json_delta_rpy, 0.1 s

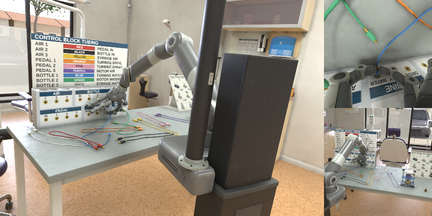R 774 215 888, 28 34 -90, -30 92 26, 5, tips 0 -17 159, 30 126 155, 0 11 161, -30 126 155. Base. Camera -573 539 1283, 87 -44 -24, -43 -90 10

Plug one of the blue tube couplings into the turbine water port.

{"arm": {"position": {"x": 2.6, "y": 1.1, "z": -0.1}, "rotation": {"roll": 0.1, "pitch": 0.0, "yaw": 0.6}, "grip": 0.00, "ring": {"ring_x": 0.0, "ring_y": -1.5, "ring_z": 1.2}}, "base": {"forward": -0.3, "left": 0.0, "turn_left": 0.0}}
